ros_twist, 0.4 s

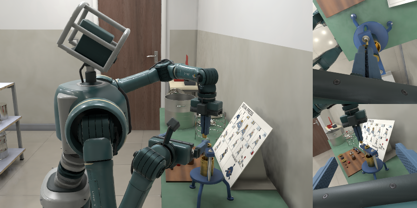R 300 -279 324, 60 80 -7, 80 -61 -3, 110. L 442 -29 256, 0 0 -100, 72 -70 0, 3. Base. Camera 88 -1098 655, 15 96 -26, 99 -15 0

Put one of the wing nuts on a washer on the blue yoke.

right_twist: {linear: {x: 0.000, y: 0.000, z: 0.000}, angular: {x: 0.00, y: 0.00, z: 0.00}}
right_gripper: {position: 0.110}
left_twist: {linear: {x: 0.000, y: -0.001, z: 0.001}, angular: {x: 0.00, y: -0.01, z: 0.22}}
left_gripper: {position: 0.000}
cmd_vel: {linear: {x: 0.000, y: 0.000}, angular: {z: 0.000}}
